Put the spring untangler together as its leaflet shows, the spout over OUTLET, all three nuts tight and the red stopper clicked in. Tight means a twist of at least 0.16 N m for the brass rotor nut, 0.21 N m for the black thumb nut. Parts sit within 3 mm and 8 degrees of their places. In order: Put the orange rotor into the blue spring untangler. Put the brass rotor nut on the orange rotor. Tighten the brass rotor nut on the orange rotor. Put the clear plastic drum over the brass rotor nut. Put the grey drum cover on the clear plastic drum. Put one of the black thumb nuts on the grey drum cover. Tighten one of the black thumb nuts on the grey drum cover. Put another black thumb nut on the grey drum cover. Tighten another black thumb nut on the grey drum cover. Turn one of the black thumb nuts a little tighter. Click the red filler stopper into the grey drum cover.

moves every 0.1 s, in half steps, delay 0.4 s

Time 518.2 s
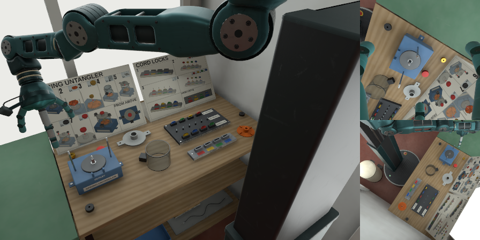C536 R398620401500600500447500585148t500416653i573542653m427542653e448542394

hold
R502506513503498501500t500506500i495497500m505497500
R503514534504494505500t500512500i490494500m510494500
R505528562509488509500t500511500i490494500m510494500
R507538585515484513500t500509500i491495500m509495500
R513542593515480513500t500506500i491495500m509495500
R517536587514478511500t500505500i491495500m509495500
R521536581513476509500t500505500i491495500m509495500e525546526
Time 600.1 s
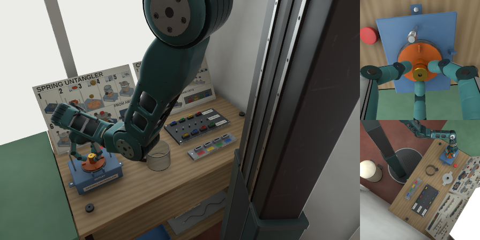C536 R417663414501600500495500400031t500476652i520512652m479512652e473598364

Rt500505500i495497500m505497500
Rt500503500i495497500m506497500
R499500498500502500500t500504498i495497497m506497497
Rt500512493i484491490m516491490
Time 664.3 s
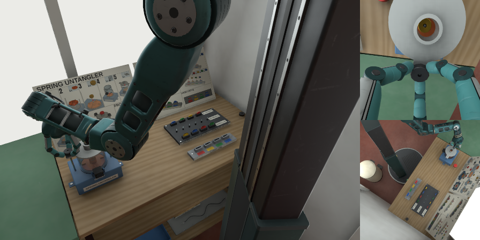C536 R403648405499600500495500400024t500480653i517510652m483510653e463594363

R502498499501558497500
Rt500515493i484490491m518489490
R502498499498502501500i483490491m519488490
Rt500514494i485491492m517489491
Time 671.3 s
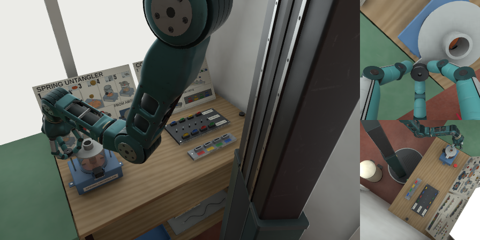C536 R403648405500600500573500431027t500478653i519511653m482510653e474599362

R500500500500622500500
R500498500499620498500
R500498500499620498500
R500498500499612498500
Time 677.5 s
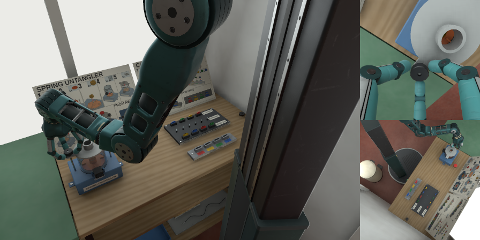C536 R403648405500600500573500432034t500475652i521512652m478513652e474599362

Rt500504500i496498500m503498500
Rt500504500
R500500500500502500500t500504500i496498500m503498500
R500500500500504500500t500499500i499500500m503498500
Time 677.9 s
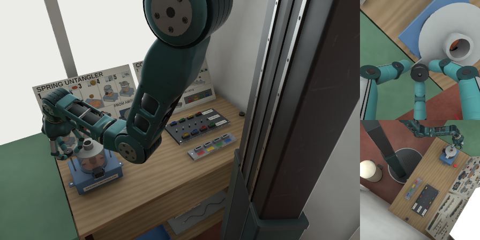C536 R403648405500600501577501436035t500474652i522512652m478513652e474599362

R500500500500510500500t500501500m499500500
R500500500500522500500t500506497i492496496m506496497
R501500497499558498500t500511496i486492493m512493494
R499500498497596499500i488493494
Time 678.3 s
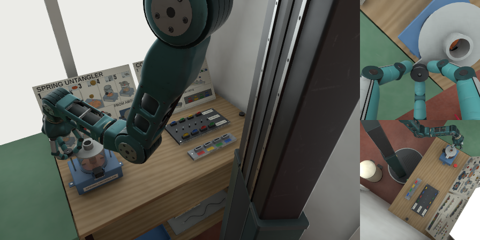C536 R403648405500600501576501435028t500478653i519511653m480511652e474599362

R499500498500616500500t500511496i488493494m512493494
R499500498502620499500t500512495i486492493m514492493
R499500498502622499500t500513494i485491492m516491492
R498500501500622500500t500515493i483490490m517490490
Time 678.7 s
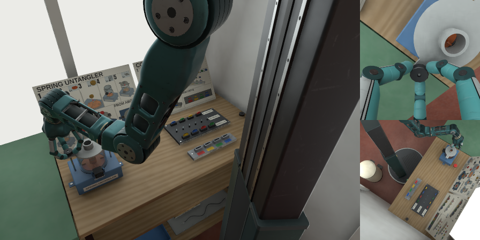C536 R403648405500600500554500416025t500478652i517510652m482510652e470597362

R498500501499622498500i483490491m517490491
R500498500499616498500
R501498502499576498500
R501498502499532498500
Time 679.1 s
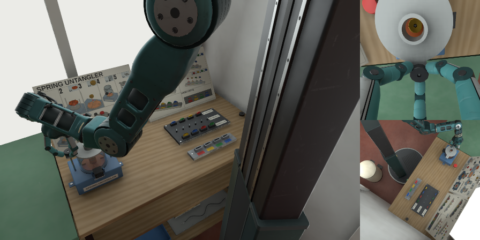C536 R403649405500600500470500405024t500479652i517510652m482510651e458590365

hold
R502498499500500500500t500512495i485491492m514491493
Rt500509496i488493494m511493494
Rt500510496i487493494m512492494
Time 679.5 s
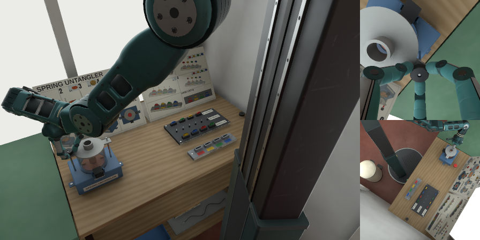C536 R403649405500600500418500443024t500479652i517510652m482510651e449582370

Rt500509496i489494494m511493494
Rt500504499i496497498m504497498
R500500500500496500500t500499500i501500500m499500500
R501500502500488500500t500499500
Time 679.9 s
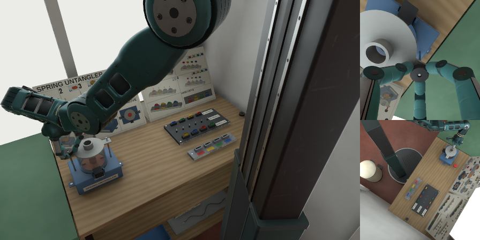C536 R403648405500600500417500444024t500479652i517510652m482510652e448582370

R502500499500474500500t500498500i501501500m499501500
R500500500500440500500t500498500i501501500m498501500
R500500500500404500500t500498500i501501500
R502500499500384500500
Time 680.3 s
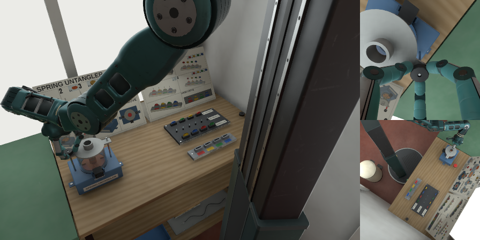C536 R403648405501600500420500441028t500478652i519511652m481511652e449582369

R504500498500380500500
R502500499501380502500i502501500
R500500500501380502500t500499500m499501500
R500500500501382502500i502501500
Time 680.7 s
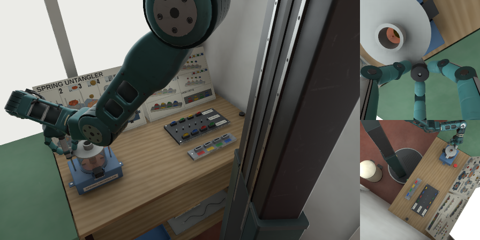C536 R403648405501600499467500405032t500475652i520511652m479512652e458591364

R501500502501388502500
R499500503501424502500
R498500501499466503500
hold
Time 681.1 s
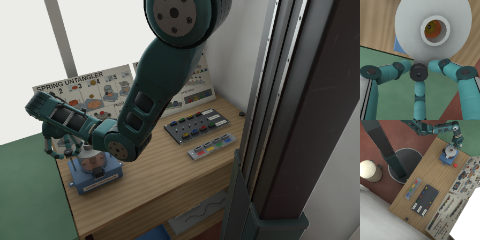C536 R403648404501600500551500414034t500475652i522512652m478513652e471598362

hold
Rt500501500i499499500m501500500
R502500499500502500500t500505500i496498500m504498500
R502500499499504498500
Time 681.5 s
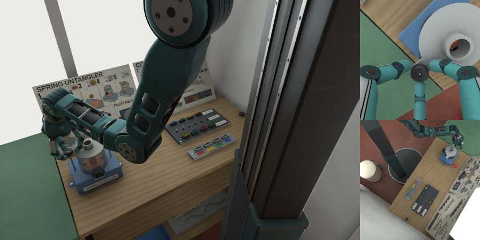C536 R403648405500600500577501436035t500474652i522513652m478513652e474599362

R500500500499504498500t500505500i496497500m504498500
R500500500500512500500t500499500i496497500m504498500
R500500500500526500500i499500500m501499500
R502502499500562500500t500506497i493496496m506496497
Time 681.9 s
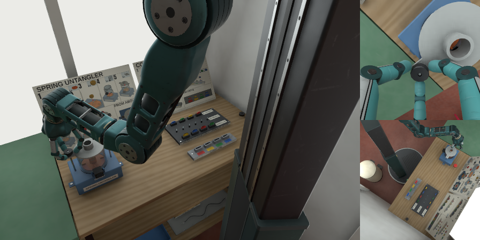C536 R403648405500600500576500435029t500477653i520511653m480511652e474599362

R499502498500598500500t500514495i486492493m513492493
R498500501500616500500t500519492i482489489m518489489
R498500501500620500500i484490491
R498500501500620500500
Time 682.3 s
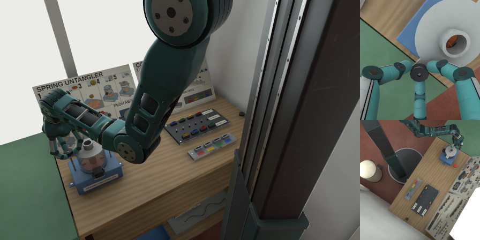C536 R403648405500600500560500420027t500476653i518510653m482511652e473598362

R498498501502622499500m517489490
R498498501499620498500t500516493m517489490
R501498502499612498500
R501498502499572498500m517489490
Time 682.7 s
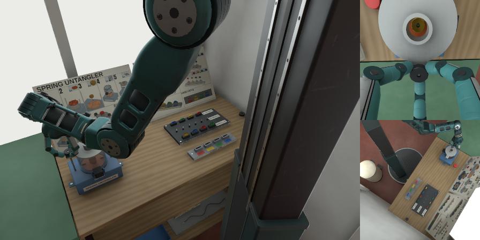C536 R403649404499600500479500402024t500479652i516509651m482510652e461593364

R503498501500528500500m517489490
R503498501i484490491m517488490
R503498501500500500500i484490491m517488490
Ri484490491m517488490
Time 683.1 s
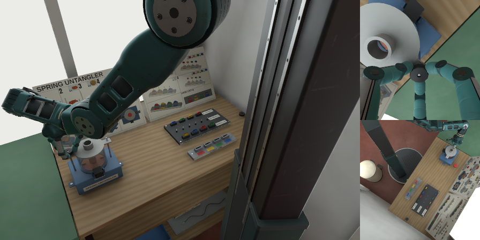C536 R403649405501600500419501442024t500479652i516509652m482510652e449582369

Ri484490491m517488490
Rt500512495i488492494m513491493
Rt500504498i496497498m504497498
R503498501500496500500t500499500i501500500m499500500
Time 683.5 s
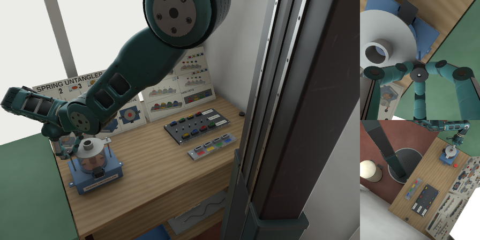C536 R403649405501600500417501444024t500479652i516509652m482510652e448582370

R503498501500486500500t500499500
R500500500498470501500t500498500i501501500m499501500
R500500500499434503500t500497500i501501500m499501500
R500500500501400502500
R502500499500382500500i501500499
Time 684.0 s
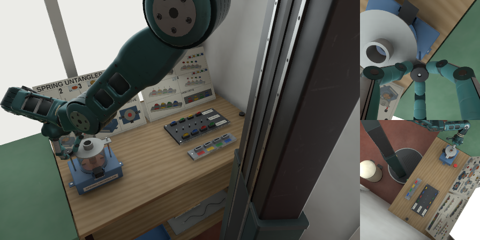C536 R403648405501600500419501441028t500478652i519511652m480511652e449582369

R502500499500380500500
R502500499501380502500i502501500
R500500500501380502500m499501500
R500500500501384502500
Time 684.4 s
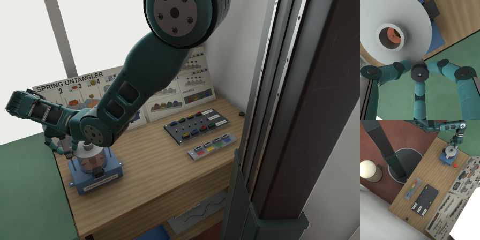C536 R403648405501600499470500405031t500475652i520511652m479512652e459591364

R501500502501392502500
R501500502501428502500
R498500501501470502500
hold
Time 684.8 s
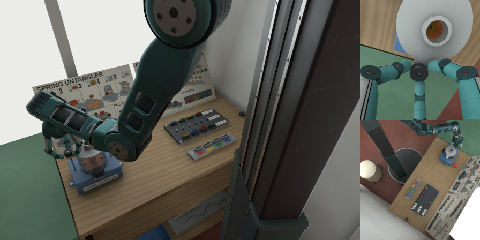C536 R403648405501600500553499415033t500475652i521512652m479512652e471598362

hold
hold
hold
Rt500505500i496498500m504498500
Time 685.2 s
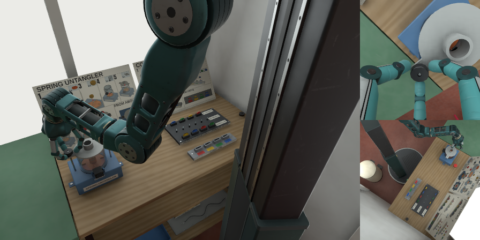C536 R403648405500600501577501436033t500475652i521512652m478513652e474599362

hold
R500500500500502500500t500505500i496498500m504498500
R500500500500506500500t500500499i500500501m504498500
R502500499500512500500t500504498i496498498m504498498
R502502499500526500500t500510496i488493494m511494494
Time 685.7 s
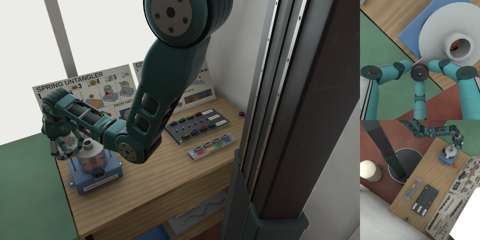C536 R403648405500600501577501436028t500478653i519511652m481511652e474599362

R502502499497562499500t500515494i483490490m516491491
R500500500497598499500t500512496i487492494m512493494
R500500500500616500500t500512495i487492494m513493494
R499500498502620499500t500513494i485491492m515491492
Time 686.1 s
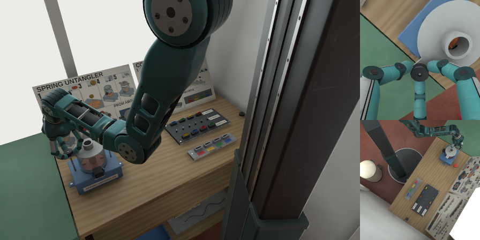C536 R403648405500600501570501429026t500478652i518510652m482510652e474599362

R499500498502622499500t500515494i483490491m517490491
R500500500500622500500t500515493i483490490m518490490
R500500500500620500500
R500500500499612498500
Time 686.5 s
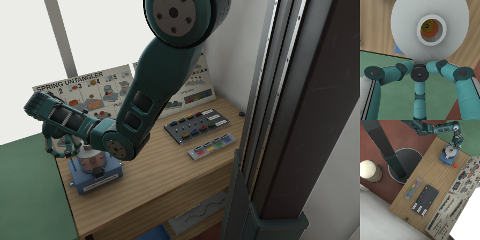C536 R403649405500600500501500400024t500479652i517510652m483510652e464595363

R500498500499572498500
hold
R502498499
hold
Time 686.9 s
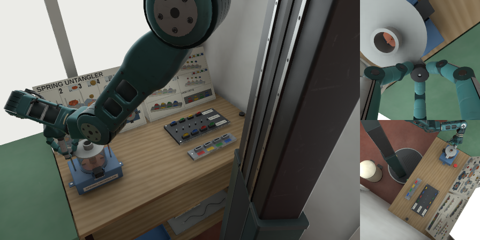C536 R403649405500600501425500434024t500480652i517510652m483510652e450584368

hold
Rt500511495i487492493m513492493
R502500499500496500500t500504498i495497498m505497498
R502498499500486500500t500499500i501500500m499500500
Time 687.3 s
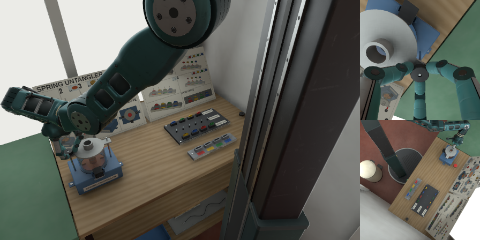C536 R403649405500600500418500443024t500480652i517510652m483510652e449582370

R502498499500472500500t500499500m499501500
R500500500498436501500t500498500i501501500m499501500
R499502498498402501500t500498500i502501500m499501500
R502500499500384500500t500498500
R502500499503380501500t500498500
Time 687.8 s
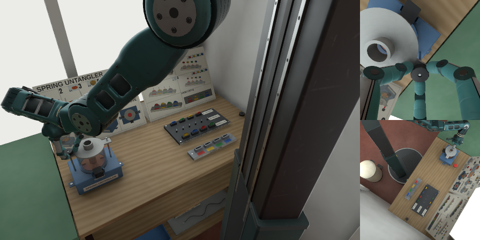C536 R403648405501600500424500435027t500478652i519511652m481511652e450584369

R502500499501380502500
R501500502501382502500i501501500m499501500
R501500502501382502500
R501500502501390502500
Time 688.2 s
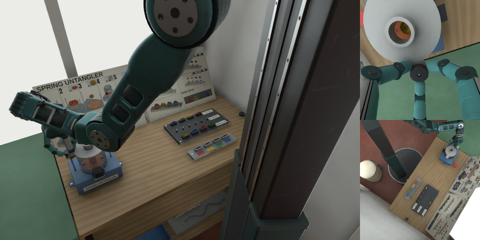C536 R403649405501600500491500400031t500476652i520512652m480512652e462593363

R499500503501428502500
hold
R499500498500494500500i501500500
Rm499500500
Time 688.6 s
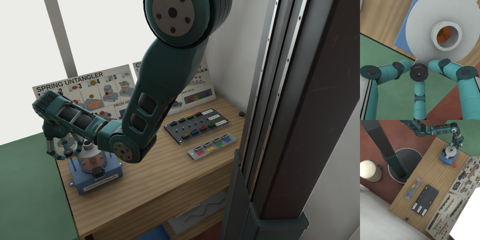C536 R403649405500600500568500427033t500475652i521512652m479512652e473599362

hold
Rt500502500i498499500m502499500
Rt500505500i496498500m504497500
R502502499498502501500
